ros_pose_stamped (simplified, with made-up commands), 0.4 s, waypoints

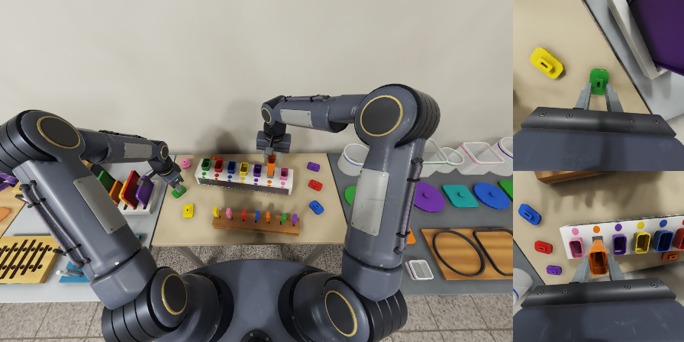R 519 -64 163, 0 0 -100, 16 99 0, 31. L 477 322 42, 0 0 -100, 66 75 0, 26. Base. Camera 47 0 748, 58 -1 -81, -1 -100 0
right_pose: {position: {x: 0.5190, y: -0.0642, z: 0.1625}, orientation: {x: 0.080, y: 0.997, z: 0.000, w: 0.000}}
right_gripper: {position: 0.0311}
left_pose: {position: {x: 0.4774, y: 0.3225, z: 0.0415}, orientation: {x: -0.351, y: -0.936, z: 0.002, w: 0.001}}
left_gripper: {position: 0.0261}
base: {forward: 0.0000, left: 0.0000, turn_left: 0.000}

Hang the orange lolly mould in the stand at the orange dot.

right_pose: {position: {x: 0.5153, y: -0.0660, z: 0.1424}, orientation: {x: 0.080, y: 0.997, z: 0.006, w: -0.001}}
right_gripper: {position: 0.0223}
left_pose: {position: {x: 0.4770, y: 0.3221, z: 0.0334}, orientation: {x: -0.355, y: -0.935, z: 0.002, w: 0.002}}
base: {forward: -0.0001, left: -0.0002, turn_left: 0.000}
